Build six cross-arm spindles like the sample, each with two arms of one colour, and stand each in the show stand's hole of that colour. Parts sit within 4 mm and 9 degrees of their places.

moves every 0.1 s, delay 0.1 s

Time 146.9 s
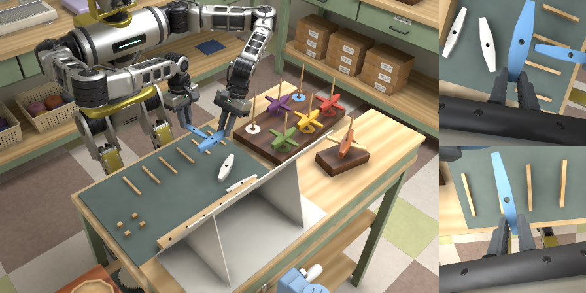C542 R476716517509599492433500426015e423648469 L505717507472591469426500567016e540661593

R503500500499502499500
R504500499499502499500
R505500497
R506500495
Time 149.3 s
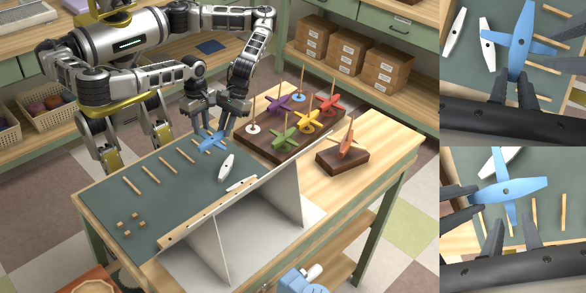C542 R488712507510599490431500428028e425648470 L505717507472591469426500567016e540661593

R499485497501484498500
R503490493501482497500
R505493490501482497500
R506495490501482497500
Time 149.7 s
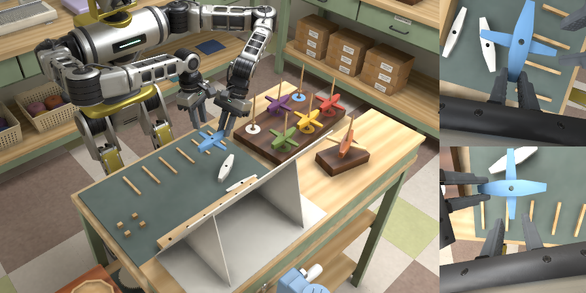C542 R488706505516599494450503414028e421646468 L505717507472591469426500567016e540661593

R507496490501482497500
R507496489501482497500
R507496489501482497500
R507496490501482497500
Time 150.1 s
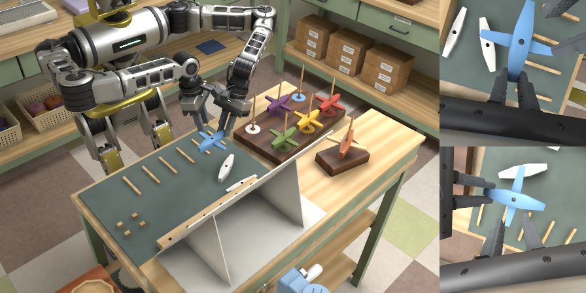C542 R491704500521598500475506403028e417648465 L505717507472591469426500567016e540661593

R507496490500482497500
R506496490500482497500
R506496490501482496500
R506496489501482496500
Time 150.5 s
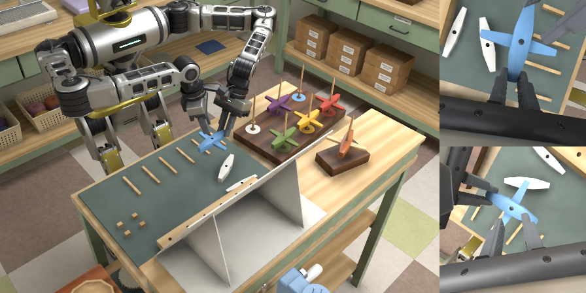C542 R494702496524597507502507400028e415651463 L505717507472591469426500567016e540661593

R506496490501481497500
R506495490501481497500
R506495490501482497500
R506496490500482497500
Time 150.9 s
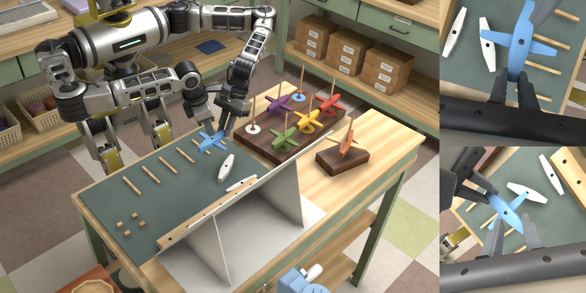C542 R496700492526595516530508405028e413653462 L505717507472591469426500567016e540661593

R506496490500482497500
R506496490501482496500
R505496490501482496500
R505496490501482497500
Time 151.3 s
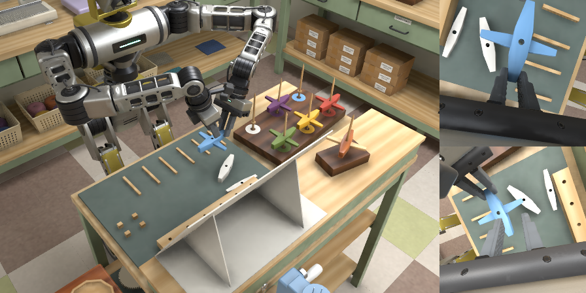C542 R499698487525594524554507416028e414656462 L505717507472591469426500567016e540661593

R505495490501482497500 L500492500
R505496490500482497500 L501478501
R505496490500482497500 L504464504e500484507
R505496490501482497500 L508455509e499479509
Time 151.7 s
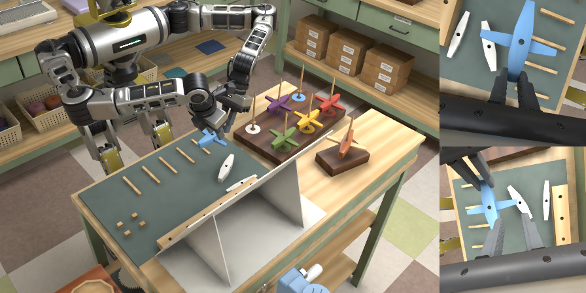C542 R501696483522592531575505434028e417657464 L505711507472591469426500567016e540660593

R505496490501482497500 L514453516
R505496489500482496500 L520457523501500501500
R505496491500484497500 L527467530
R504497493500487498500 L532477535
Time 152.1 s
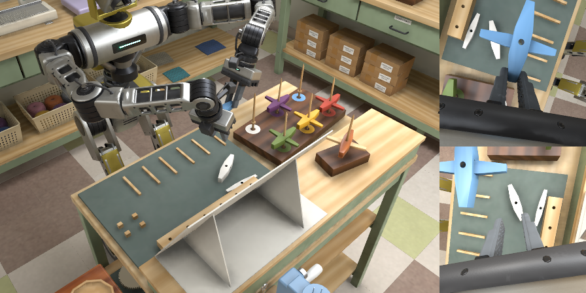C542 R503695478517591538590501456028e423657468 L512692515471591469426500567016e540653601

R502498496500492499500 L535486539
R501499498500497499500 L536493540
L536498541
R500500499500500500500 L537499541
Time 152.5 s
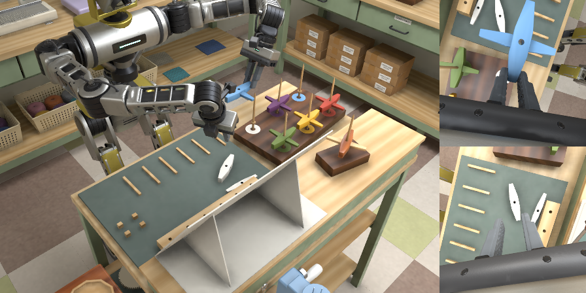C542 R504694477515591540594500465028e426656471 L527686532471591469426500567016e537654616

L537500541
L537500541501501500500
L537500541
L537500540
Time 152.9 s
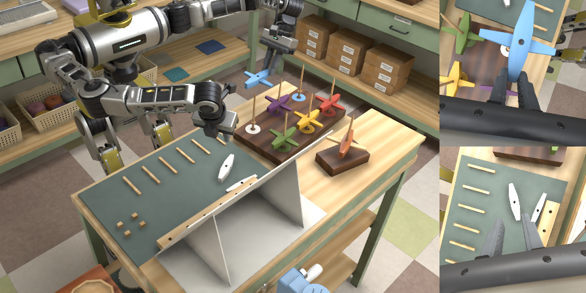C542 R504694477515591540594500465028e427656471 L543686549471591469427499568016e533657629

L536500540500500500500
L536500541
L537500541
L537501540501500500500
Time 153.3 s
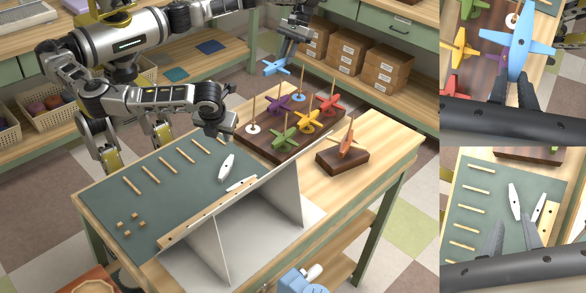C542 R504694477515591540594500465028e427656471 L559686567470590469427499568016e530658635

L537503540
L536505539
L530509533
L521514523501500500500
